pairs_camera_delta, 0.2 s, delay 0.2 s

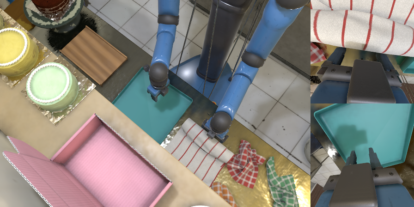R 15 -39 1230, 1 37 93, -69 68 -27, 40. L 271 141 1240, 6 32 95, -74 -62 25, 94. Base. Camera 2078, -5 -33 -94

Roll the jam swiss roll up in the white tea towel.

R: position x=+0 y=+0 z=+0 | L: position x=-6 y=+4 z=-9 | base forward=+0 left=+0 turn_left=+0.0
